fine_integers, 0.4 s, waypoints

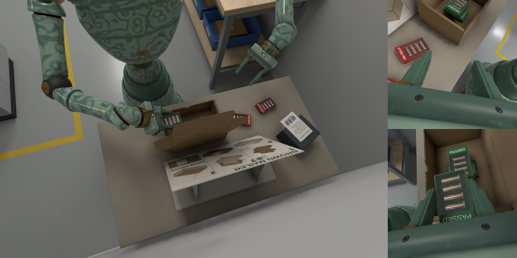R 481 27 122, -2 74 -67, 100 3 -1, 51. L 395 363 149, 32 -72 -62, -91 -42 1, 64. Base. Camera 833 -50 946, -33 17 -93, 31 95 6
48067,2740,12216,-17027,-17403,-7471,5076,39472,36258,14946,20738,-13202,9977,6381,0,0,0

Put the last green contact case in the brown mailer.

49966,8666,12252,-17175,-17311,-7643,4077,39441,36267,14940,20730,-13202,9985,6381,-3,-2,1
